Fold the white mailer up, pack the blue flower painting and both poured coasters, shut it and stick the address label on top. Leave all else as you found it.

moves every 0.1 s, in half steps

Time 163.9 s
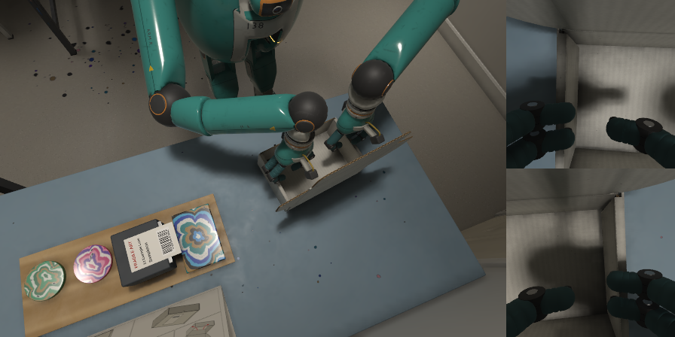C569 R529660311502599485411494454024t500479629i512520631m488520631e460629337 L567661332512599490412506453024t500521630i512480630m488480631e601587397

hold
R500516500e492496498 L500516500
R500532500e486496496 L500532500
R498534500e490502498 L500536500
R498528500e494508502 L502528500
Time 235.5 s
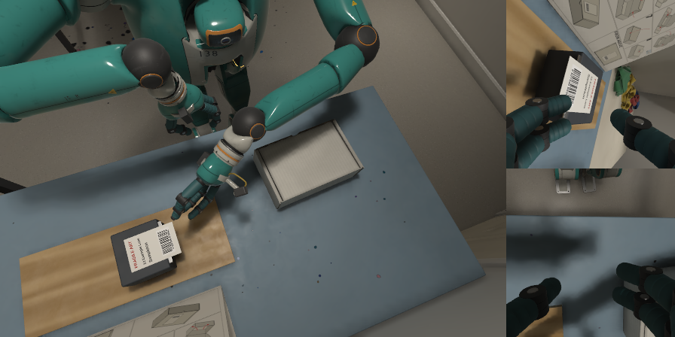C569 R475641334522597510588476540045t500466645i512530647m488526647e389585311 L468646282440544433471410467034t500526645i512475646m488475646e561613368

Rt500505500i500494500m500495500
Rt500505500i500494500m500495500
Rt500505500i500494500m500495500
Rt500505500i500494500m500495500
Rt500505500i500494500m500495500
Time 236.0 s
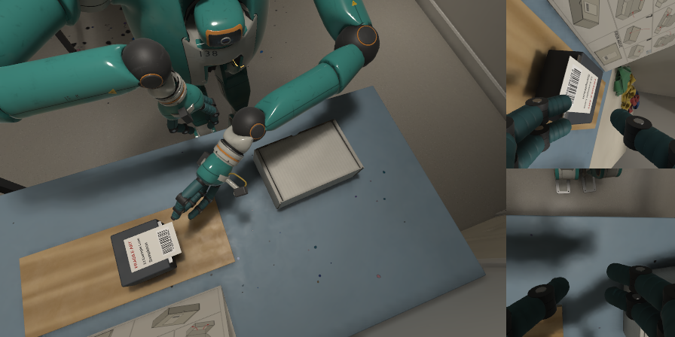C569 R475641334522597510588476540030t500473645i512521647m488519647e389585311 L468646282440544433471410467034t500526645i512475646m488475646e561613368

Rt500505500i500494500m500495500
Rt500505500i500494500m500495500
Rt500505500i500494500m500495500
Rt500505500i500494500m500495500
Rt500505500i500494500m500495500
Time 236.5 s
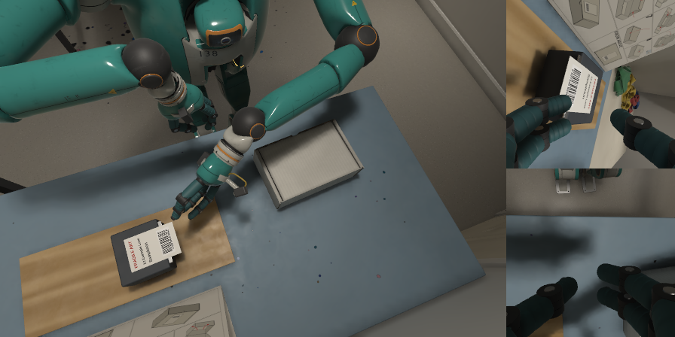C569 R475641334522597510588476540015t500480645i512513647m488512647e389585311 L468646282440544433471410467034t500526645i512475646m488475646e561613368

Rt500505500i500494500m500495500
Rt500505500i500494500m500495500
Rt500505500i500494500m500495500
Rt500505500m500496500
Rt500505500 L494518494494506504500
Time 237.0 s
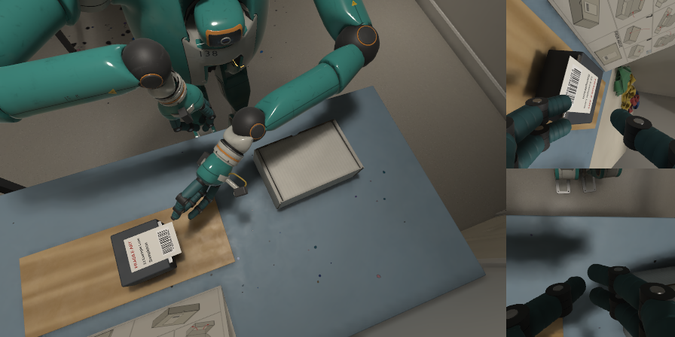C569 R475641334522597510588476540000t500488645i512505647m488506647e389585311 L468646282440544433471410467034t500526645i512475646m488475646e561613368

Rt500505500 L486546486488514512500
Rt500505500 L481566477484518518500
Rt500501499i500499499m500498499 L479566475481520520500
Rt500504498i500496498m500496498 L479550477482516518500
Rt500507497i500494497m500494497 L481526479488508512500
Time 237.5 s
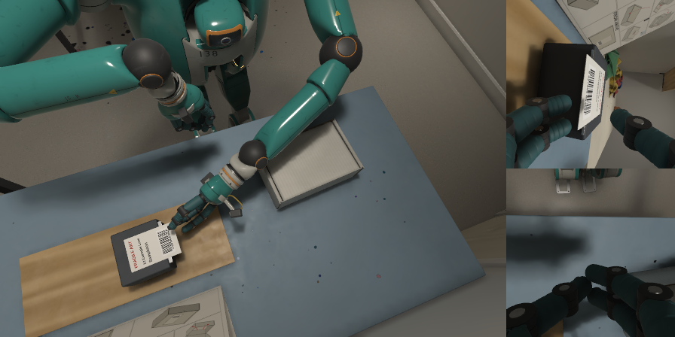C569 R475641333522597510588476540000t500492645i512503647m488503646e389585311 L462660277426525438481403484034t500526645i512475646m488475646e552619366

Rt500510495i500492496m500492496 L478516483492502510500
Rt500506498i500496498m500496498 L478508481494500508500
Rt500501500i500499500m500499500 L484506488496500506500
hold
Rt500501500
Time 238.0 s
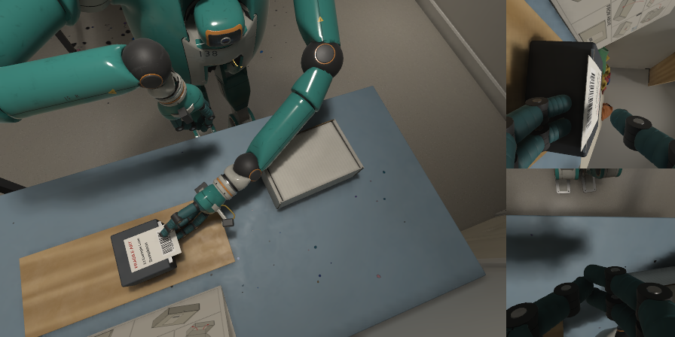C569 R475641333522597510588476540000t500494645i512503646m488503646e389585311 L458662274424517438487401489034t500526645i512475646m488475646e543621365

Rt500501499i500499499
hold
hold
Lt500495501i500503501m500503501
Lt500496502
Li500503501m500503501
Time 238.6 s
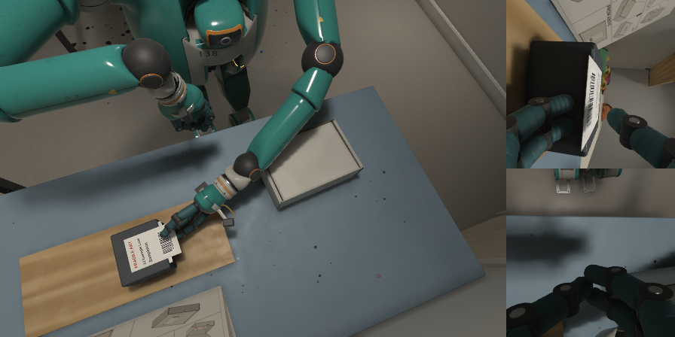C569 R475641334522597510588476540000t500493645i512503646m488503646e389585311 L458662274424517437487401489029t500523647i512477647m488477647e544621365

Lt500495501i500504501m500504501
Lt500494500i500504500m500504500
Lt500493499i500505500m500505500
Lt500493499i500506499m500506499
Lt500493498i500506499m500506499
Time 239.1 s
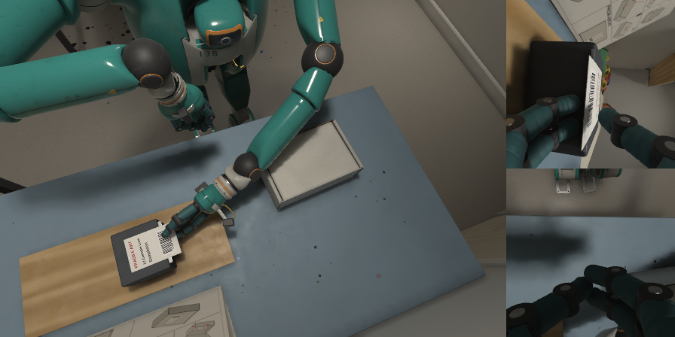C569 R475641334522597510588476540000t500493645i512503646m488503646e389585311 L458662274424517437487401489014t500514646i512483647m488484647e544621365

Lt500494499i500506499m500506499
Li500505499m500505499
Li500505499m500505499
Lt500499500i500505499m500505499
Li500505499m500505499
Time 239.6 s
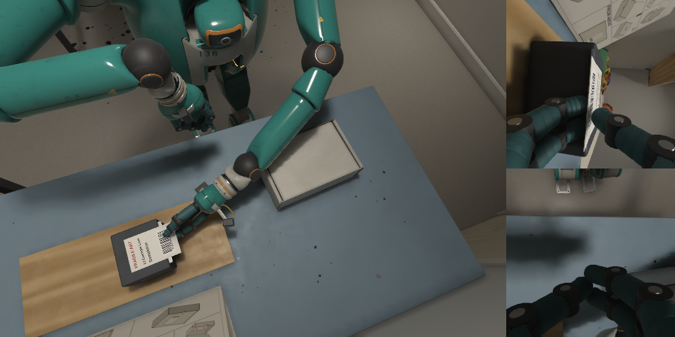C569 R475641334522597510588476540000t500493645i512503646m488503646e389585311 L458662274424517437487401489002t500510645i512491646m488491646e544621365

L500498500
L500494500
L500488500502500498500
L500482500m500503499
L500472500502500498500m500506498
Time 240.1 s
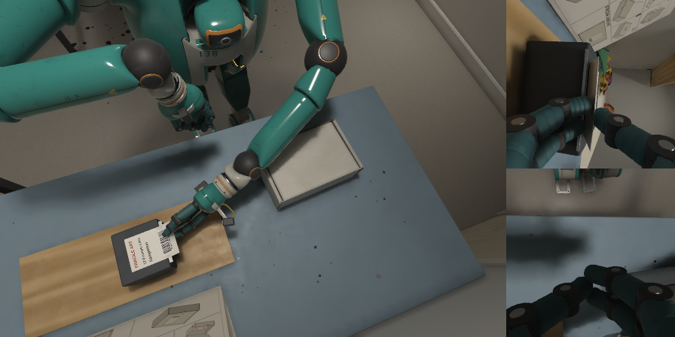C569 R475641333522597510588476540000t500493645i512503646m488503646e389585311 L458660274424519438485402488002t500510646i512493646m488488648e545620364

L498462500502500496500m500508497
L498452500502500496500m500507498
L498450500502500498500
L500464500
L502482500i500502499
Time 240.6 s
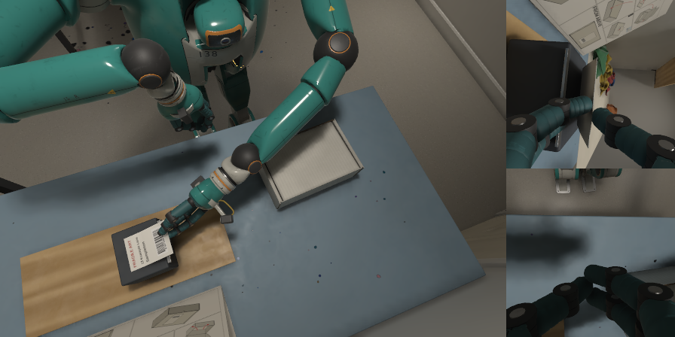C569 R475641333522597510588476540000t500493645i512503646m488503646e389585311 L458652274425523438482403486011t500510646i512493646m488470652e548613363

Li500502499m500522494
L502494502i500503499
Lm500513497
Li500501500m500514497
Li500500501
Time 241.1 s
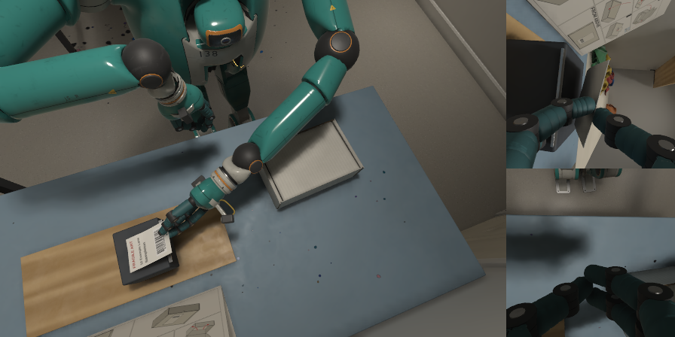C569 R475641333522597510588476540000t500493645i512503646m488503646e389585311 L458651274425523438482403486012t500509646i512496645m488466652e549612363

Li500498502
Li500497502
Li500496501m500512499
hold
Li500496500
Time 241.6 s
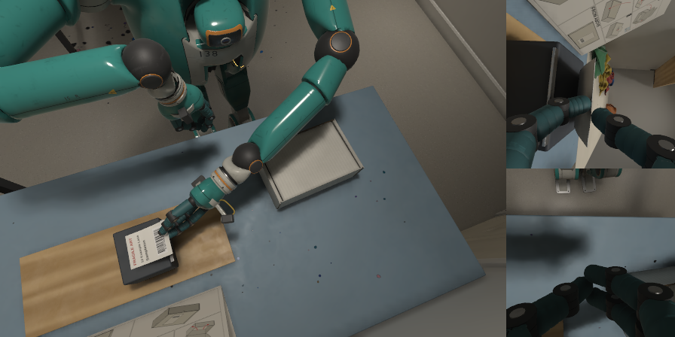C569 R475641333522597510588476540000t500493645i512503646m488503646e389585311 L458651274425523438482403486018t500509645i512491647m488457653e549612363

Li500498499
Li500500499
Li500504498m500511500
Li500507498
hold
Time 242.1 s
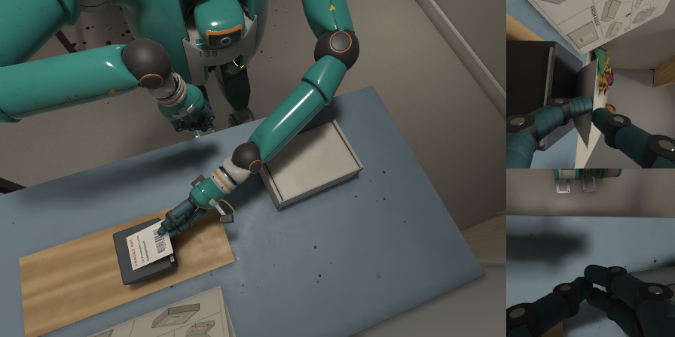C569 R475641333522597510588476540000t500493645i512503646m488503646e389585311 L458651274425523438482403486018t500510646i512494645m488455653e549612363

Li500505499m500512499
Li500502500
Li500500501m500508500
Li500497502
Li500495502
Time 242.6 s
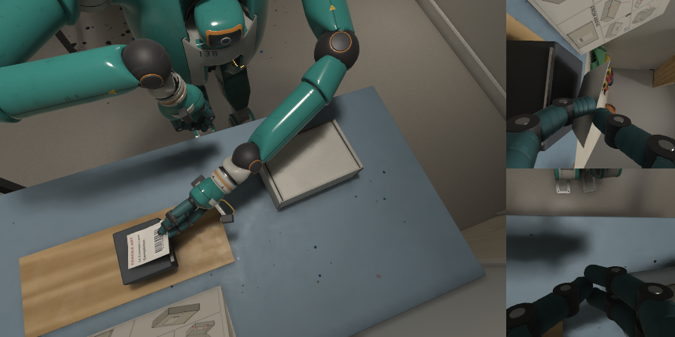C569 R475641333522597510588476540000t500493645i512503646m488503646e389585311 L458651274425522438482403486017t500510646i512495646m488455653e549612363

Li500494502
Li500495501
Li500497500
Li500499499
Li500502498
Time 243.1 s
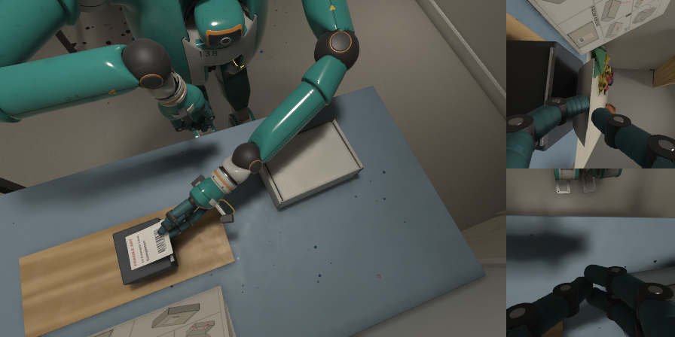C569 R475641333522597510588476540000t500493645i512503646m488503646e389585311 L458651274425523438482403486019t500510646i512490646m488456653e549613363

Li500505498
Li500507498
Li500505499
Li500504500
Li500501501
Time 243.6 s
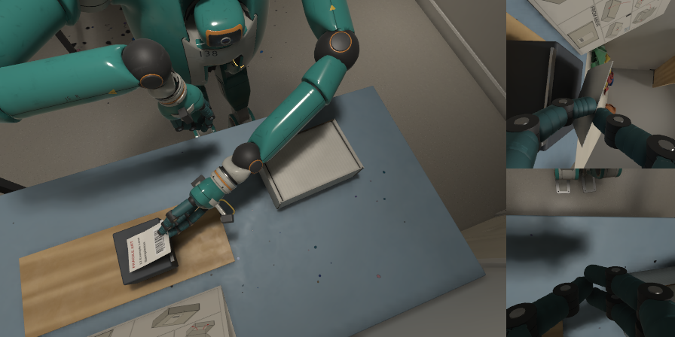C569 R475641333522597510588476540000t500493645i512503646m488503646e389585311 L458651274425523438482403486016t500510646i512497645m488456653e549613363

Li500499502
Li500496502
Li500495501
Li500496500
Li500496500
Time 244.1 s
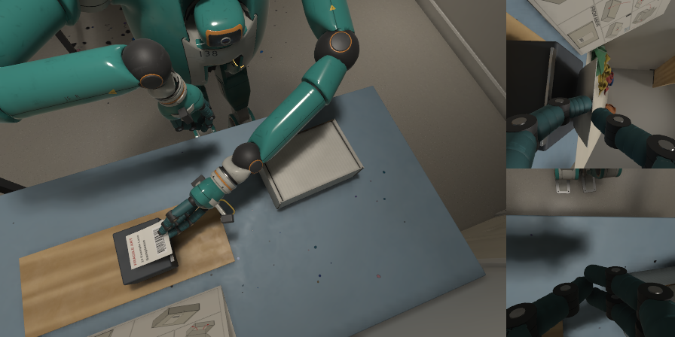C569 R475641333522597510588476540000t500493645i512503646m488503646e389585311 L458651274425523438482403486018t500509645i512492646m488456653e549613363

Li500498499
Li500500499
Li500503498
Li500505498
Li500505499
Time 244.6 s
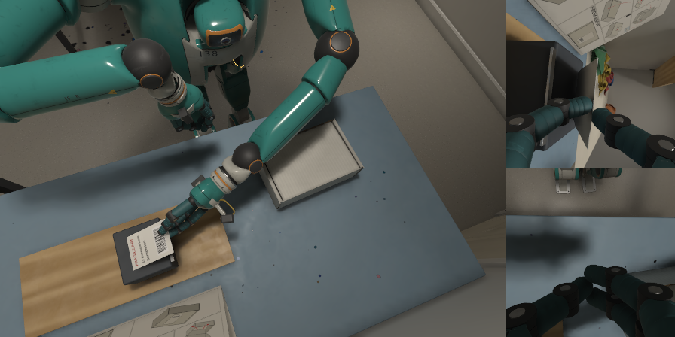C569 R475641333522597510588476540000t500493645i512503646m488503646e389585311 L458651274425523438482403486018t500510646i512494644m488456653e549613363

Li500504500
Li500503500
Li500502501
Li500499502
Li500496502
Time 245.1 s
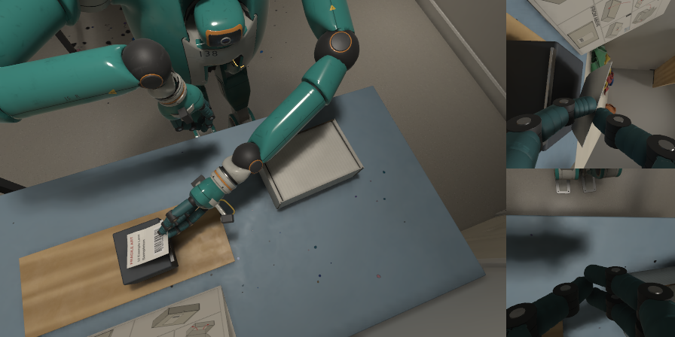C569 R475641333522597510588476540000t500493645i512503646m488503646e389585311 L458651274425523438482403486017t500510646i512496646m488456653e549613363

Li500495501
Li500496500
Li500496500
Li500497499
Li500500499
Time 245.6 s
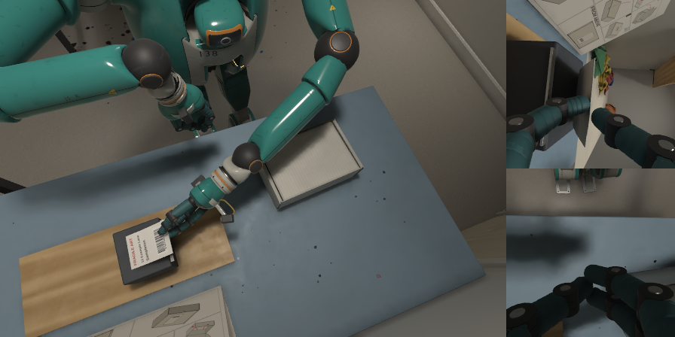C569 R475641333522597510588476540000t500493645i512503646m488503646e389585311 L458651274425523438482403486019t500509645i512491646m488456653e549613363

Li500503498
Li500506498
Li500505499
Li500504500
Li500503500
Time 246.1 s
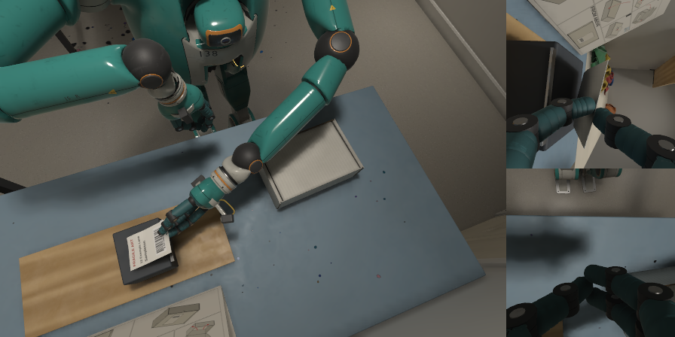C569 R475641333522597510588476540000t500493645i512503646m488503646e389585311 L458651274425523438482403486017t500510646i512496645m488456653e549613363

Li500502501
Li500499502
Li500496502
Li500495501
Li500496500
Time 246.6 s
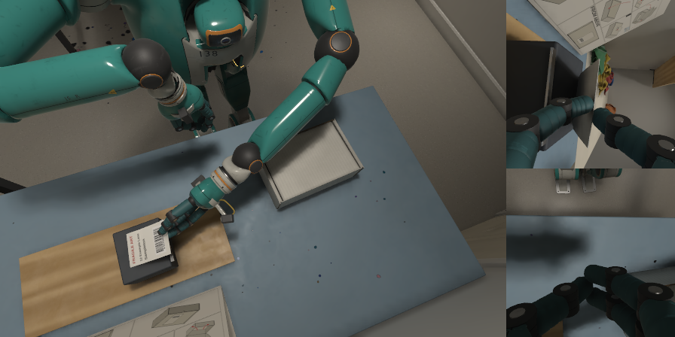C569 R475641333522597510588476540000t500493645i512503646m488503646e389585311 L458651274425523438482403486018t500509645i512493647m488456653e549613363

Li500496500
Li500497499
Li500499499
Li500503498
Li500506498
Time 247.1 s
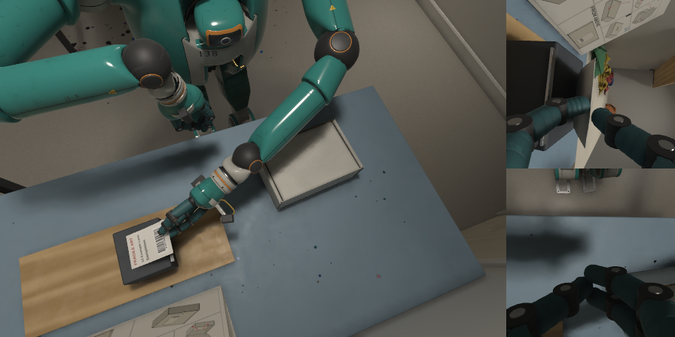C569 R475641333522597510588476540000t500493645i512503646m488503646e389585311 L458651274425523438482403486019t500509646i512492645m488456653e549613363

Li500504500
Li500504500
Li500503500
Li500502501
Li500500501
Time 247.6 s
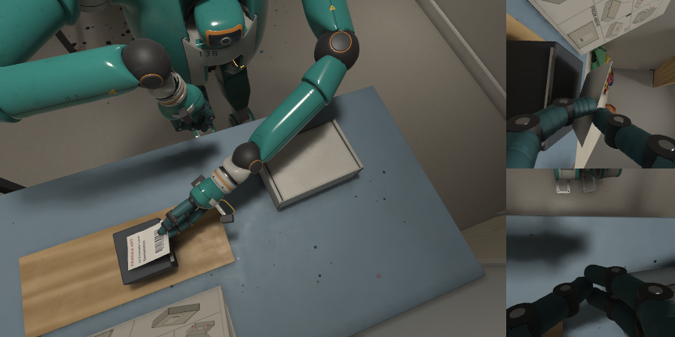C569 R475641333522597510588476540000t500493645i512503646m488503646e389585311 L458651274425523438482403486016t500510646i512496645m488456653e549613363

Li500497502
Li500495501
Li500496500
Li500496500
Li500497499
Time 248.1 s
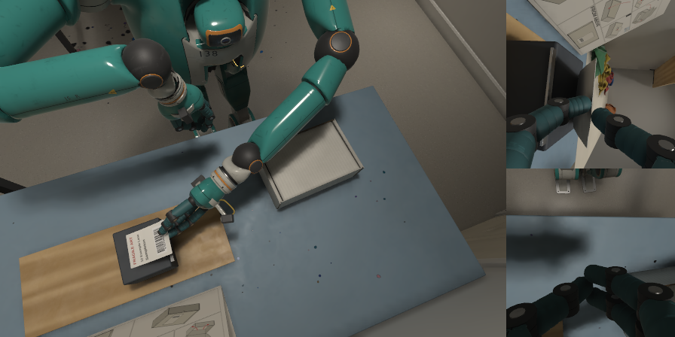C569 R475641333522597510588476540000t500493645i512503646m488503646e389585311 L458651274425523438482403486019t500509645i512492646m488456653e549613363

Li500499499
Li500502499
Li500505499
hold
Li500504500
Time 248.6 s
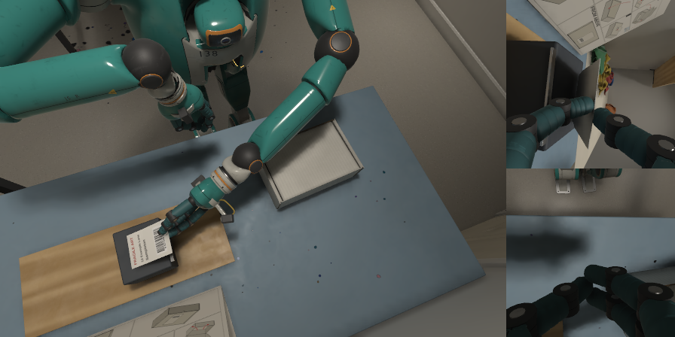C569 R475641333522597510588476540000t500493645i512503646m488503646e389585311 L458651274425523438482403486017t500510646i512495645m488456653e549613363

Li500503500
Li500502501
Li500500501
Li500497501
Li500496500
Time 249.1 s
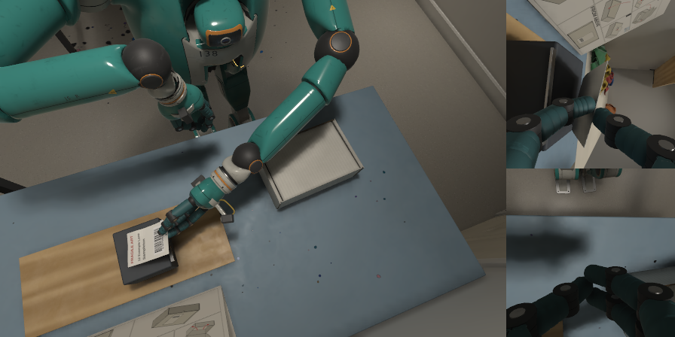C569 R475641333522597510588476540000t500493645i512503646m488503646e389585311 L458651274425523438482403486017t500509646i512495646m488456653e549613363

hold
Li500496500
Li500498499
Li500499499
Li500502499
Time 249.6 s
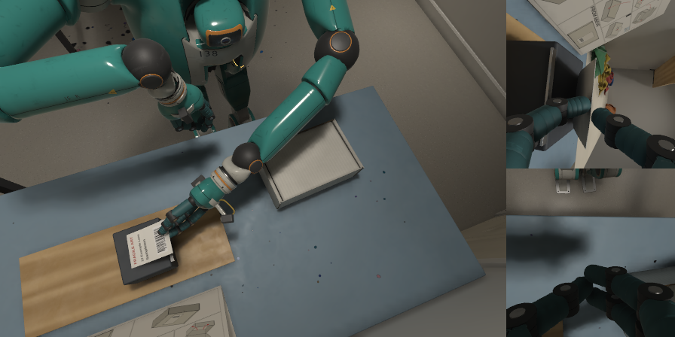C569 R475641333522597510588476540000t500493645i512503646m488503646e389585311 L458651274425523438482403486019t500509645i512492645m488456653e549613363

Li500504500
hold
Li500504500
Li500503500
Li500501501
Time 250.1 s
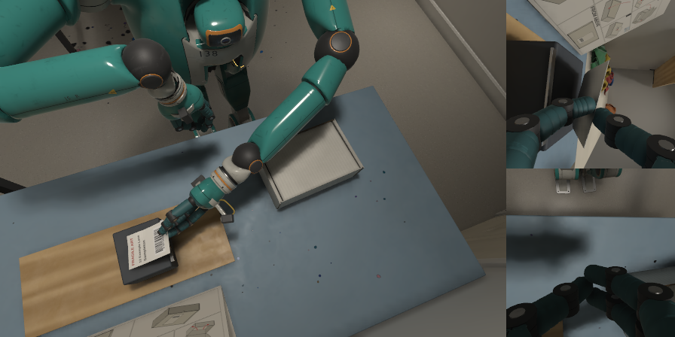C569 R475641333522597510588476540000t500493645i512503646m488503646e389585311 L458651274425523438482403486017t500510646i512496645m488456653e549613363

Li500499501
Li500497501
Li500496500
hold
Li500496500
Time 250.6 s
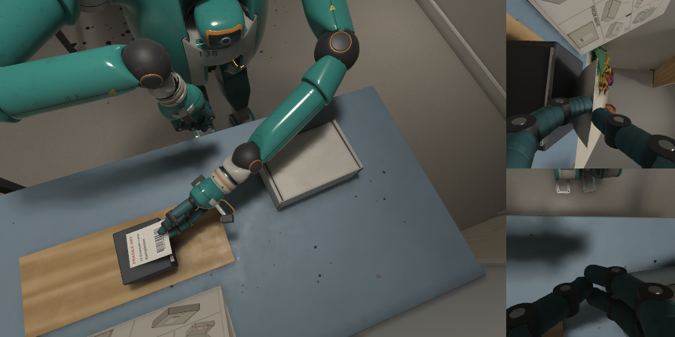C569 R475641333522597510588476540000t500493645i512503646m488503646e389585311 L458651274425523438482403486018t500509645i512492646m488456653e549613363

Li500498499
Li500500499
L502500502i500503499
L508502504i500505499
L512502506i500504500
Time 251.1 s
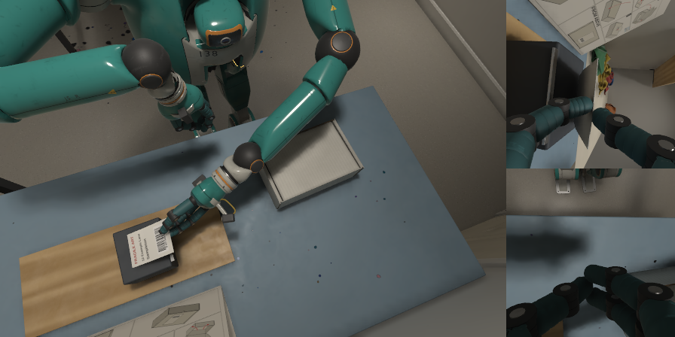C569 R475641333522597510588476540000t500493645i512503646m488503646e389585311 L459651274425522438483403486015t500510646i512494645m488460653e549613363

L516502506i500504500
L516502506
L514500506i500501501
L516494506i500498501
L516484506i500496501
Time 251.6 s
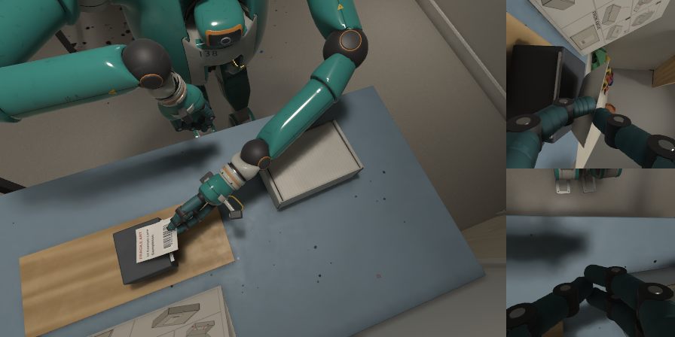C569 R475641333522597510588476540000t500493645i512503646m488503646e389585311 L463650276425522438483403486013t500509645i512495646m488463653e554613365

L514474506i500496500
L510466506i500496500
L506470504
Li500499499
L500496500i500501499
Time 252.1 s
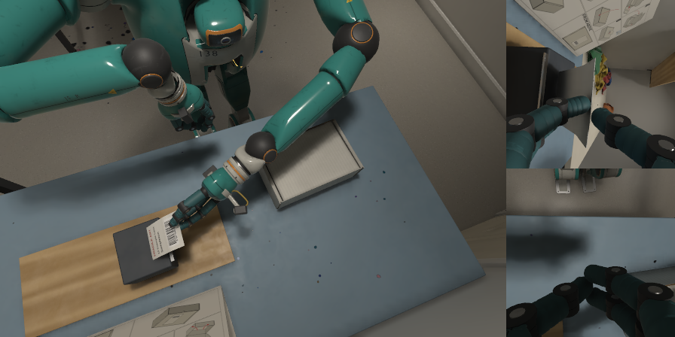C569 R475641334522597510588476540000t500493645i512503646m488503646e389585311 L465644277425523438482403486015t500509645i512491646m488463653e558609365

Li500504498
Li500505499
Li500504500
Li500504500
Li500502501
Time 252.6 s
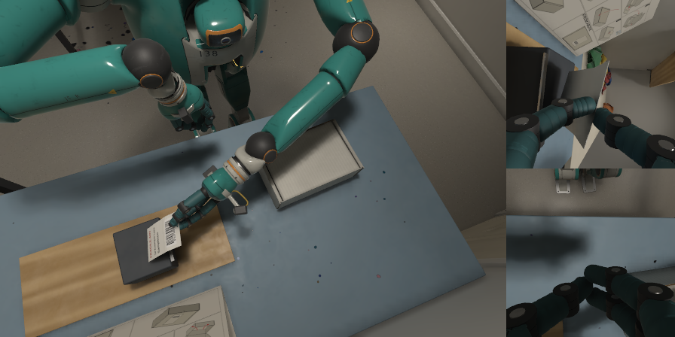C569 R475641334522597510588476540000t500493645i512503646m488503646e389585311 L465644277425522438482403486013t500509645i512496645m488463653e558609365

Li500500501
Li500497502
Li500495501
Li500496500
Li500496500
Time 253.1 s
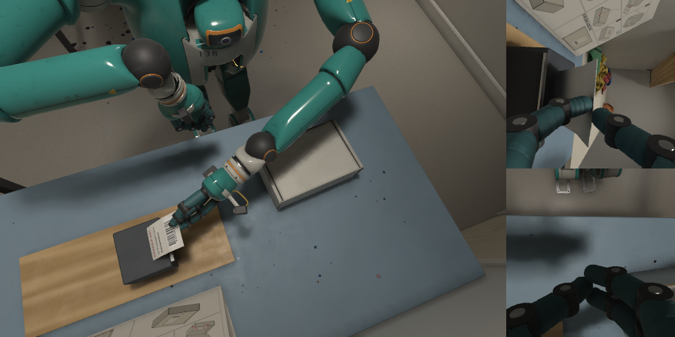C569 R475641334522597510588476540000t500493645i512503646m488503646e389585311 L465644277425522438482403486015t500509645i512493646m488463653e558609365

hold
Li500499499
Li500502498
Li500504498
Li500506499
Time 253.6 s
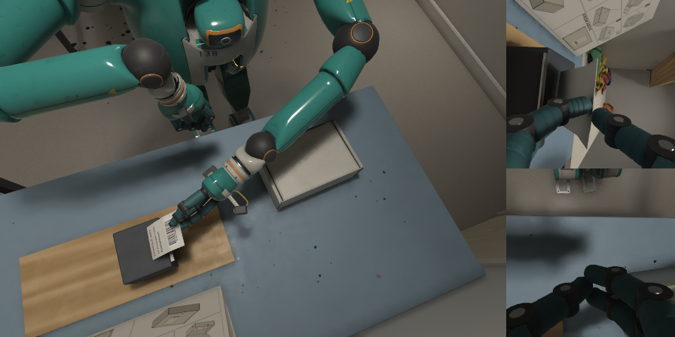C569 R475641334522597510588476540000t500493645i512503646m488503646e389585311 L465644277425522438482403486014t500509645i512493645m488463653e558609365

Li500504500
Li500504500
Li500501501
Li500499502
Li500496502
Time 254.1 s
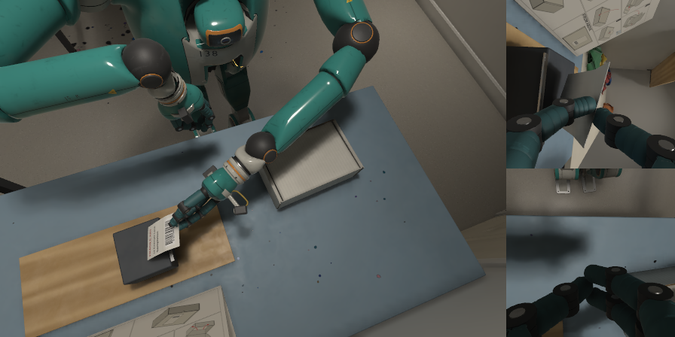C569 R475641334522597510588476540000t500493645i512503646m488503646e389585311 L465644277425522438482403486013t500509646i512496646m488463653e558609365

Li500495501
hold
Li500496500
Li500497499
Li500499499
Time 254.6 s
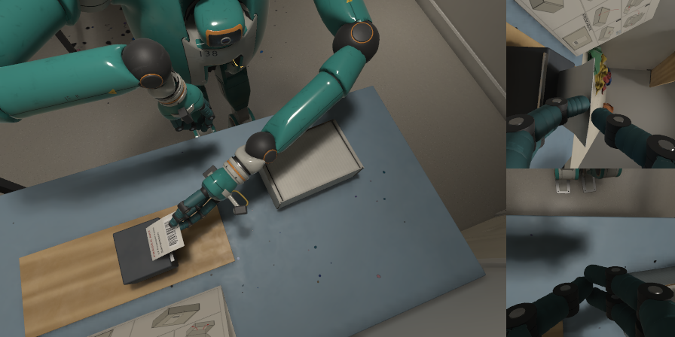C569 R475641334522597510588476540000t500493645i512503646m488503646e389585311 L465644277425522438482403486016t500509645i512490646m488463653e558609365

Li500503498
Li500506498
Li500505499
Li500504500
Li500503500
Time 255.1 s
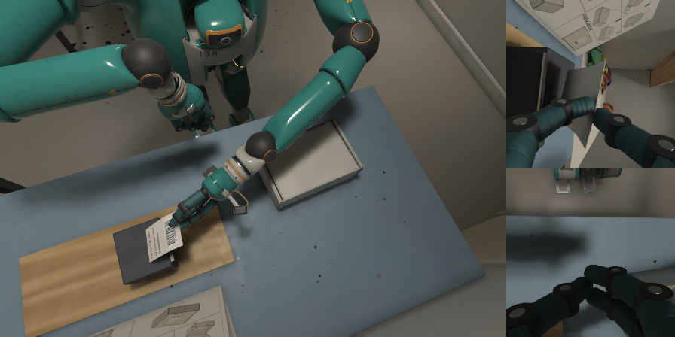C569 R475641334522597510588476540000t500493645i512503646m488503646e389585311 L465644277425522438482403486013t500509646i512495645m488463653e558609365

Li500502501
Li500500501
Li500497502
Li500495501
Li500496500
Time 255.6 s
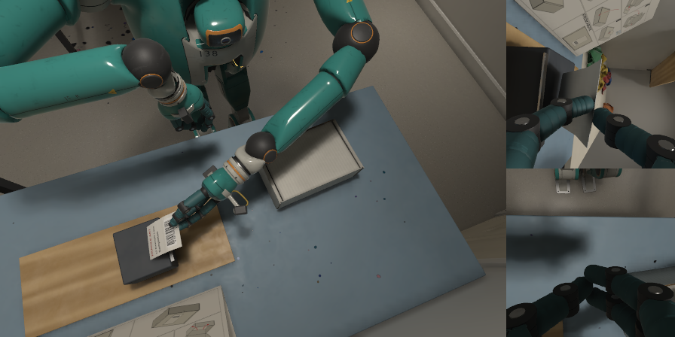C569 R475641334522597510588476540000t500493645i512503646m488503646e389585311 L465644277425522438482403486014t500509646i512493647m488463653e558609365

Li500496500
hold
Li500499499
Li500502498
Li500505498
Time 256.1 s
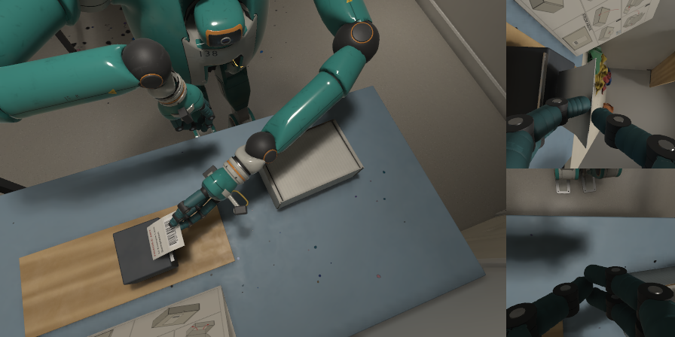C569 R475641334522597510588476540000t500493645i512503646m488503646e389585311 L465644277425522438482403486015t500509645i512492645m488463653e558609365

Li500506499
Li500504500
Li500503500
Li500501501
Li500498502
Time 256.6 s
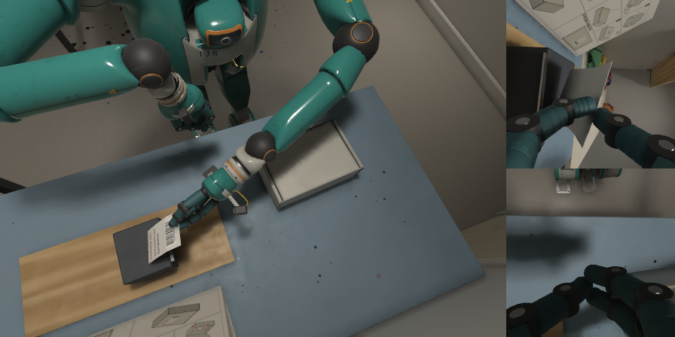C569 R475641334522597510588476540000t500493645i512503646m488503646e389585311 L465644277425522438482403486013t500510646i512496645m488463653e558609365

Li500496502
Li500495501
Li500496500
Li500496500
Li500498499
